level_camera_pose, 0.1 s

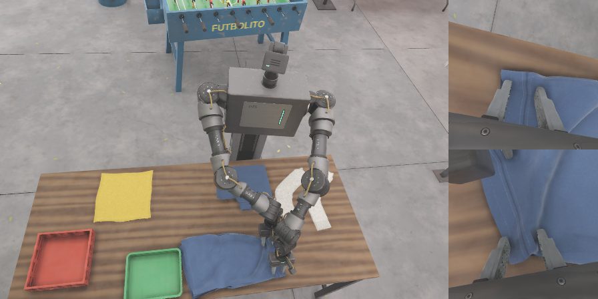R 326 1409 431, 5 93 -37, -99 0 -13, 42. L 361 1409 302, 4 95 -31, -99 0 -13, 35. Base. Camera 2239, 6 82 57, 100 -8 0
R581852358505593463401500487042 L590852325504595469401500487035 B500500500

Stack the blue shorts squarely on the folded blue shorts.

L590852325504595469401500487042
